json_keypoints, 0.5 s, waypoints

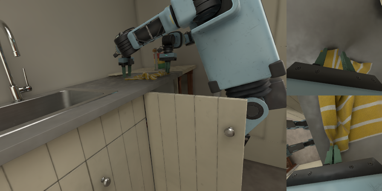R 358 -116 931, 5 18 -98, 100 -5 4, 2. L 592 40 937, 14 0 -99, -2 -100 -1, 44. Base. Camera -94 836 1064, 56 -78 -26, -83 -55 -12
{"right": {"points": [352.5, -137.3, 1048.6, 347.1, -115.7, 930.1, 369.3, -116.8, 931.0]}, "left": {"points": [575.4, 40.0, 1056.1, 591.4, 8.3, 937.1, 592.9, 72.6, 937.5]}, "base": [0.0, 0.0, 0.000]}

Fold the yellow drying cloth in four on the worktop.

{"right": {"points": [352.4, -137.3, 1048.5, 348.0, -115.8, 930.2, 368.0, -116.7, 930.9]}, "left": {"points": [575.6, 40.7, 1041.4, 591.8, 9.1, 922.3, 593.3, 73.4, 922.8]}, "base": [-0.1, 0.0, 0.000]}
